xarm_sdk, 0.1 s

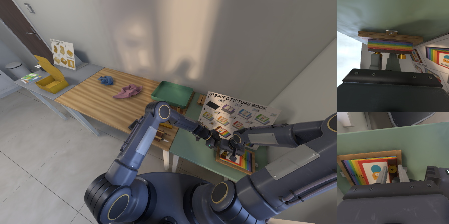R 320 -325 822, 0 0 -100, 34 94 0, 31. L 364 -331 818, -30 -83 -47, 94 -34 0, 0. Base. Head 4 50. Camera 49 4 1518, 64 5 -77, 7 -100 0
right.set_servo_cartesian([320.3, -325.5, 821.8, -179.9, 0.0, 160.0])
right.set_gripper_position(236)
left.set_servo_cartesian([364.2, -331.4, 818.5, 179.5, 62.2, 69.5])
left.set_gripper_position(0)
base.move(0.0, 0.0, 0.0)
head.move(4.1, 50.0)

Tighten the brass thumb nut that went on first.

right.set_servo_cartesian([320.4, -325.5, 819.2, -179.5, 0.1, 159.5])
right.set_gripper_position(0)
left.set_servo_cartesian([364.0, -331.4, 814.7, 179.6, 62.0, 69.7])
base.move(0.1, 0.1, 0.0)
